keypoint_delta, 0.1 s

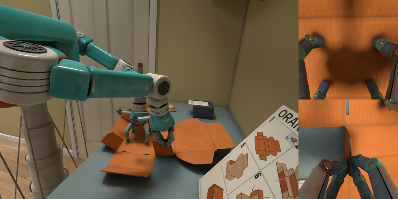R 64 303 462, 21 97 15, 77 -26 59, 1, tips 0 -6 124, 9 0 123, 0 9 123, -7 0 123. L -35 358 589, 0 100 -1, -58 0 82, 92, tips 0 53 123, 53 0 123, 0 -53 123, -53 0 122. Base. Camera 373, 1 30 95, 100 -2 0

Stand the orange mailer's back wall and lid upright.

R481497503504500503497502498t500519487i477500484m500476483r524500483 L500508500495498505500500497t500500500i500500501m500499500r505500502 B500500500
